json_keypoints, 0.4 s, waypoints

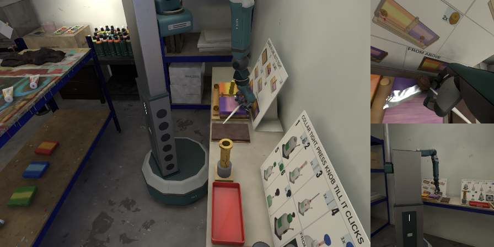R 251 -367 54, -19 37 -91, 40 -82 -41, 1, tips 18 33 107, 19 54 106, 7 45 63. Base. Camera -359 -1125 735, 29 72 -64, 91 -42 -6
{"arm": {"points": [273.2, -410.8, 162.9, 246.8, -358.1, 57.8, 255.2, -375.1, 49.3], "thumb": [18.4, 33.4, 106.9], "index": [19.1, 53.7, 105.8], "middle": [6.5, 44.8, 63.1]}, "base": [0.0, 0.0, 0.000]}

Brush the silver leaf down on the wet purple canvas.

{"arm": {"points": [261.7, -405.1, 157.8, 238.1, -350.6, 53.0, 245.4, -367.2, 44.6], "thumb": [18.4, 40.4, 102.9], "index": [19.6, 50.2, 104.5], "middle": [6.6, 44.8, 63.1]}, "base": [0.2, 0.0, 0.000]}
